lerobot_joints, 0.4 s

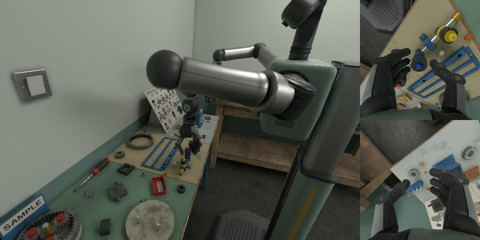R joints 126 60 -125 113 -81 14 67, 471 -363 174, 0 -1 -100, 33 94 -1, 43, tips 0 -31 145, 23 28 146, 0 29 147, -23 29 146. L joints 106 36 -117 126 -69 0 46, 408 157 72, 0 0 -100, 66 75 0, 42, tips 0 31 145, 23 -28 147, 0 -29 147, -23 -29 147. Torso joints 723. Base. Camera 120 790 553, 43 -80 -42, -88 -48 3
{"right_j1.pos": 126.3, "right_j2.pos": 60.4, "right_j3.pos": -125.0, "right_j4.pos": 112.8, "right_j5.pos": -81.4, "right_j6.pos": 14.1, "right_j7.pos": 67.4, "right_grip.pos": 34, "right_thumb_x.pos": 0.0, "right_thumb_y.pos": -31.1, "right_thumb_z.pos": 145.4, "right_index_x.pos": 23.0, "right_index_y.pos": 28.2, "right_index_z.pos": 146.0, "right_middle_x.pos": 0.0, "right_middle_y.pos": 29.4, "right_middle_z.pos": 146.5, "right_ring_x.pos": -23.0, "right_ring_y.pos": 29.1, "right_ring_z.pos": 146.3, "left_j1.pos": 106.0, "left_j2.pos": 35.8, "left_j3.pos": -116.8, "left_j4.pos": 126.4, "left_j5.pos": -68.7, "left_j6.pos": 0.3, "left_j7.pos": 46.3, "left_grip.pos": 33, "left_thumb_x.pos": 0.0, "left_thumb_y.pos": 30.7, "left_thumb_z.pos": 145.0, "left_index_x.pos": 23.0, "left_index_y.pos": -28.5, "left_index_z.pos": 146.9, "left_middle_x.pos": 0.0, "left_middle_y.pos": -29.3, "left_middle_z.pos": 146.6, "left_ring_x.pos": -23.0, "left_ring_y.pos": -29.2, "left_ring_z.pos": 146.6, "t1.pos": 723.3, "forward.pos": 0.0, "left.pos": 0.0, "turn_left.pos": 0.0}

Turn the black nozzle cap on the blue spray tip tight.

{"right_j1.pos": 126.1, "right_j2.pos": 60.4, "right_j3.pos": -125.1, "right_j4.pos": 112.8, "right_j5.pos": -81.3, "right_j6.pos": 14.0, "right_j7.pos": 67.5, "right_grip.pos": 34, "right_thumb_x.pos": 0.0, "right_thumb_y.pos": -31.0, "right_thumb_z.pos": 145.4, "right_index_x.pos": 23.0, "right_index_y.pos": 29.1, "right_index_z.pos": 145.9, "right_middle_x.pos": 0.0, "right_middle_y.pos": 29.1, "right_middle_z.pos": 146.5, "right_ring_x.pos": -23.0, "right_ring_y.pos": 29.0, "right_ring_z.pos": 146.3, "left_j1.pos": 102.8, "left_j2.pos": 36.8, "left_j3.pos": -113.1, "left_j4.pos": 126.2, "left_j5.pos": -71.9, "left_j6.pos": -0.5, "left_j7.pos": 96.5, "left_grip.pos": 34, "left_thumb_x.pos": 0.0, "left_thumb_y.pos": 30.8, "left_thumb_z.pos": 145.0, "left_index_x.pos": 23.0, "left_index_y.pos": -28.8, "left_index_z.pos": 147.0, "left_middle_x.pos": 0.0, "left_middle_y.pos": -29.6, "left_middle_z.pos": 146.4, "left_ring_x.pos": -23.0, "left_ring_y.pos": -28.5, "left_ring_z.pos": 146.8, "t1.pos": 724.7, "forward.pos": 0.0, "left.pos": 0.0, "turn_left.pos": 0.0}
